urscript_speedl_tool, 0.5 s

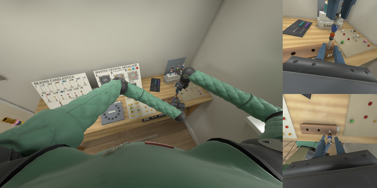R 327 676 494, 0 100 0, 86 0 52, 31. L 322 761 458, 17 33 93, 98 0 -18, 25. Base. Camera 847, 0 83 56, 100 0 0

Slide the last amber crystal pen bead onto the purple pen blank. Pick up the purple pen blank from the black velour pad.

speedl(in_tool([0.001, 0.000, -0.001, 0.00, 0.00, -0.81]), a=5) # right
rq_move(184) # right
speedl(in_tool([0.000, 0.000, 0.000, 0.00, 0.00, 0.00]), a=5) # left
rq_move(196) # left
set_base([0.000, 0.000, 0.000])
